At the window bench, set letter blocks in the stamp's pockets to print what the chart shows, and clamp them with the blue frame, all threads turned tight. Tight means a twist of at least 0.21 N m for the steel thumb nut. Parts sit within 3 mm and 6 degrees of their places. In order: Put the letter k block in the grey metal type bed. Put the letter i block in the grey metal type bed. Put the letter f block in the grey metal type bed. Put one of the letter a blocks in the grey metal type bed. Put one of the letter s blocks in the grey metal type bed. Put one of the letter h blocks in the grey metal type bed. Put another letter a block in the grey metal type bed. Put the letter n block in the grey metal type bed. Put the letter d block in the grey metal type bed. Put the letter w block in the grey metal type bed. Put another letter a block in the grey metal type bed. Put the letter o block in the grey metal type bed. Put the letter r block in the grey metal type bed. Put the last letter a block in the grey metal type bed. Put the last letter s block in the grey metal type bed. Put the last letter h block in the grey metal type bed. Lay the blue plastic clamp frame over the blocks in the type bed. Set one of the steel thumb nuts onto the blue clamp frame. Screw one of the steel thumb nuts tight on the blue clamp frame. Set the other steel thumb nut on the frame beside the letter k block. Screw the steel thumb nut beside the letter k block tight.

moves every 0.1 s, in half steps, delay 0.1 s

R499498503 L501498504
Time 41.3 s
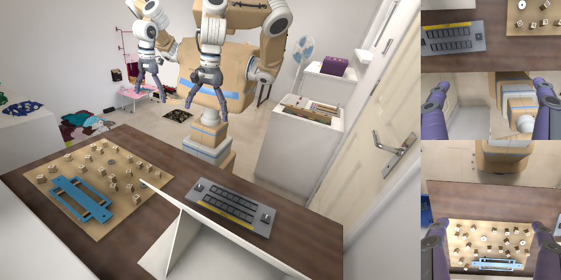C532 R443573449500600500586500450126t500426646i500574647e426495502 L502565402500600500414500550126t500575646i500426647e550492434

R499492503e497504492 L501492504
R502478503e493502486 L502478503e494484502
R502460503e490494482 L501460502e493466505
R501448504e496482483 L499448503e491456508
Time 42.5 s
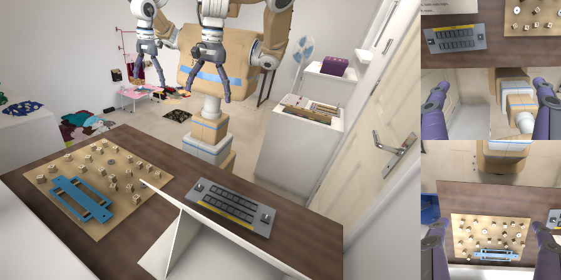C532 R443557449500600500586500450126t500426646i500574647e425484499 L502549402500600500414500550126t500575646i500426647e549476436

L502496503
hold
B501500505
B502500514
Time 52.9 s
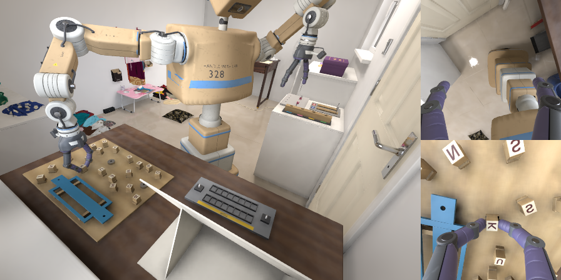C532 R391627392500600500536500593015t500486647i500518647e386523434 L596549461500600500416500446126t500575646i500426647e618473512

Rt500517491i500476488
Rt500526484i500461476
Rt500529482i500457472
hold
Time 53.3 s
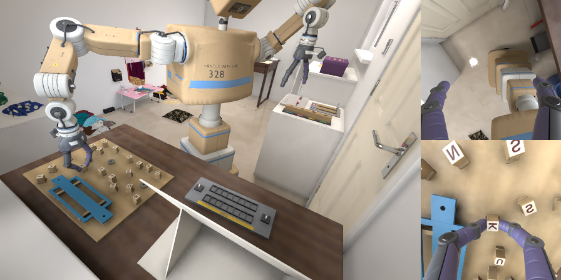C532 R391627392500600500536500593011t500489645i500516646e386523434 L596549461500600500416500446126t500575646i500426647e618473512

hold
hold
Ri500457472
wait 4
R499490503
R499480503
R507464503
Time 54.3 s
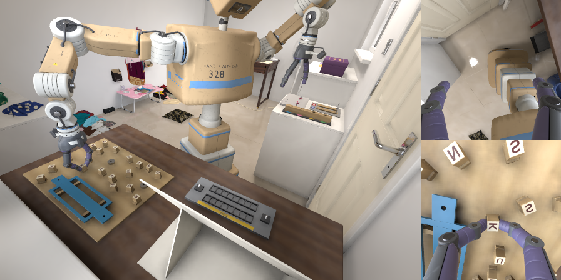C532 R391626392500600500535500594011t500489645i500516646e386523435 L596549461500600500416500446126t500575646i500426647e618473512

R514452500
R535454495
R561468490500502500500
R589484485e510514464
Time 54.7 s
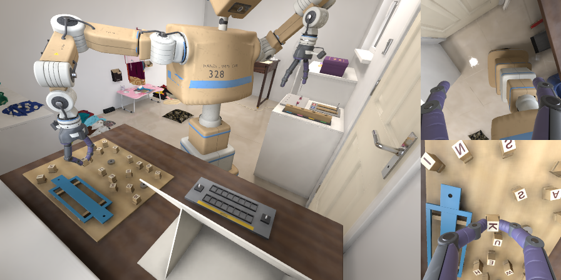C532 R398618390500600500536500593011t500489645i500516646e386521436 L596549461500600500416500446126t500575646i500426647e618473512

R613494481500504500500e518524444
R628496478e528526428
R631496479502504499500 Le494496502
R632496478502504499500
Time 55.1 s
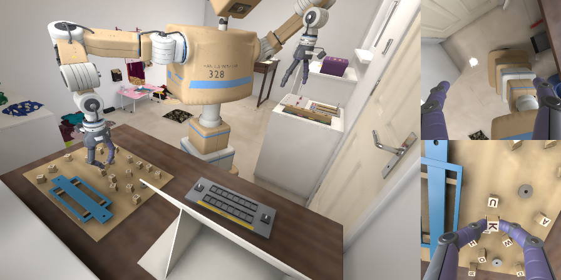C532 R419617386500600499538501593011t500489645i500516646e389525427 L596549461500600500416500446126t500575646i500426647e618473512

R630496477500504500500
R632498478
R630498477502504499500
R632498478501504497500e599508411
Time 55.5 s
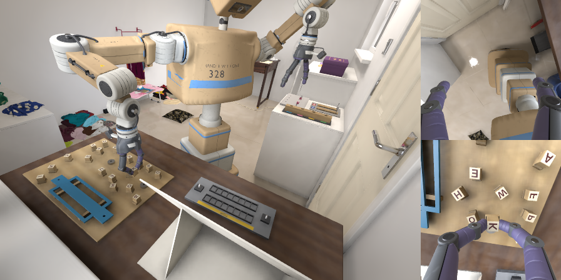C532 R450617380500600500541500591011t500489645i500516646e406532402 L596549461500600500416500446126t500575646i500426647e618472512

R631496479499504498500e610492420
R630492477497504499500e622476427
R632496480500504500500e631468437
R630498477e636460451
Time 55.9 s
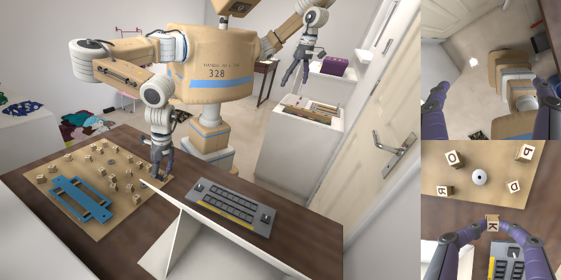C532 R477618375500600500543500590011t500489645i500516646e431528387 L596549461500600500416500446126t500575646i500426647e618472512

R627494477499504498500e630472467
R622496477
R607500483499502498500
R584502489499502498500
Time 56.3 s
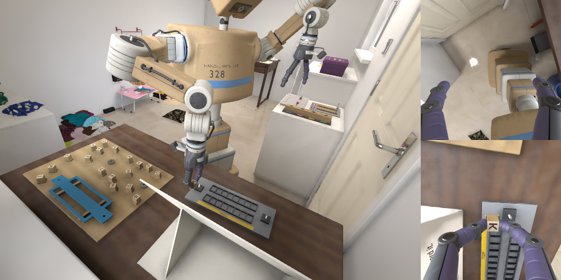C532 R499617370500600500545500589011t500489645i500516646e450524383 L596549461500600500416500446126t500575646i500426647e618472512

R556504493
R529504497
R512502499
hold
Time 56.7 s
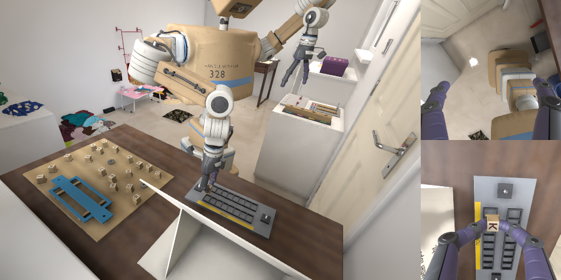C532 R510619368500600500546500589011t500489645i500516646e464526383 L596549461500600500416500446126t500575646i500426647e618472512

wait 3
Rt500527484i500457471
R498498504
hold
hold
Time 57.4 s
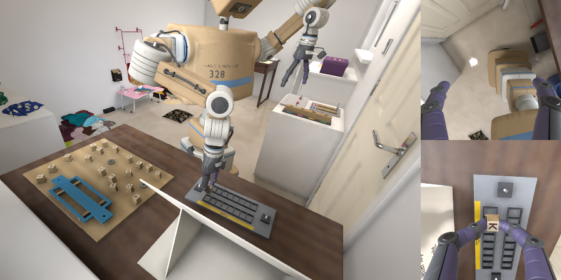C532 R510619368500600500546500589011t500489645i500516646e463526383 L596549461500600500416500446126t500575646i500426647e618472512

hold
R496498498503502498500
R495500493507502495500
R495508493
R497516499
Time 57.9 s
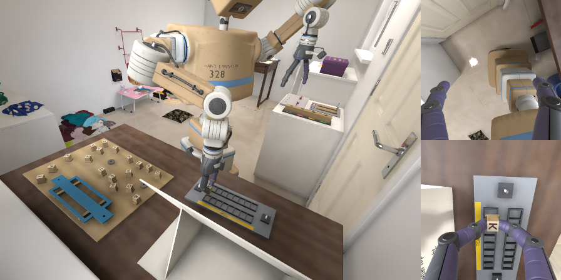C532 R510619367502600502546497589011t500489645i500516646e462527382 L596549461500600500416500446126t500575646i500426647e618472512

R499520503
R499518503
R499514503
R498510501
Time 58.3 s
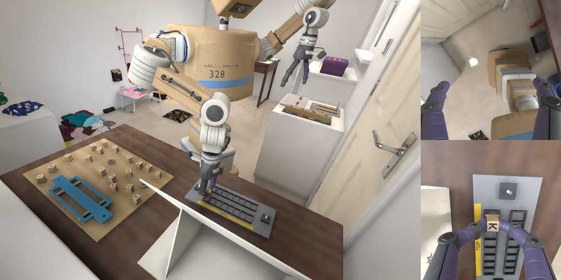C532 R509624367502600503546496588011t500489645i500516646e463530383 L596549461500600500416500446126t500575646i500426647e618472512

R498508501
R499506503
R499504503
R499504503
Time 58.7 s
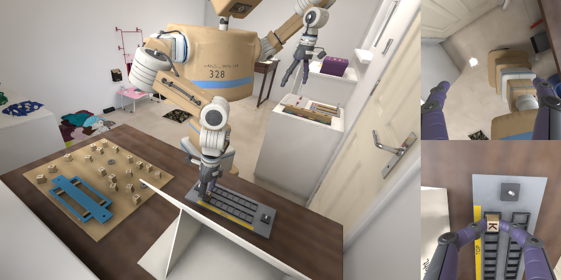C532 R509626367502600503546496588011t500489645i500516646e463531383 L596549461500600500416500446126t500575646i500426647e618472512

hold
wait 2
Rt500514493i500475488
Rt500499500i500499500
Rt500498500i500502500
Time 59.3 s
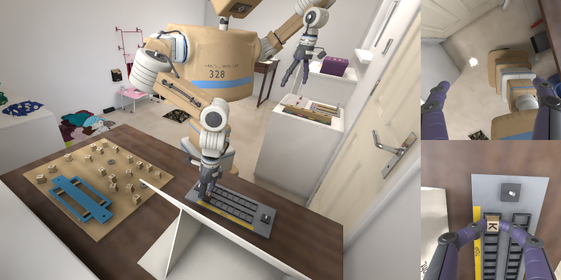C532 R509627367502600503546496588011t500489645i500516646e464531383 L596549461500600500416500446126t500575646i500426647e618472512

Rt500497500i500504500
R498496501t500488500i500510500
R499492503t500485500i500512500
R499484503497500502500t500490500i500506500
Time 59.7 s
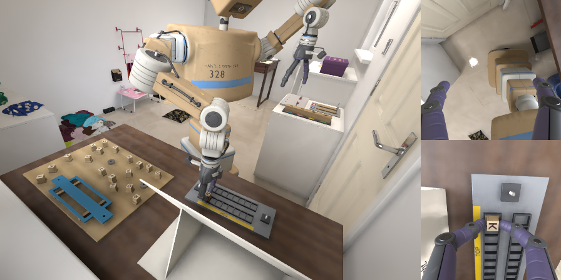C532 R509627367502600503546496588028t500479646i500524646e463531383 L596549461500600500416500446126t500575646i500426647e618472512

R497476502493502505500
R482470505495504503500
R460466505497506502500
R428474505500510500500
